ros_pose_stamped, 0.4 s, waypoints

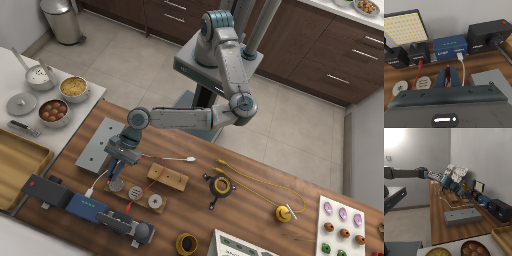R 746 1 96, 81 6 -58, 6 -100 -1, 11. Base. Camera 842 254 881, -46 -14 -88, -51 85 14
pose: {position: {x: 0.7458, y: 0.0012, z: 0.0959}, orientation: {x: -0.888, y: -0.027, z: -0.459, w: 0.017}}
gripper: {position: 0.0113}
base: {forward: 0.0000, left: 0.0000, turn_left: 0.000}

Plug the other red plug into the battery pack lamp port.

pose: {position: {x: 0.7892, y: 0.0123, z: 0.0617}, orientation: {x: -0.883, y: -0.087, z: -0.459, w: 0.053}}
gripper: {position: 0.0055}
base: {forward: 0.0002, left: 0.0000, turn_left: 0.000}
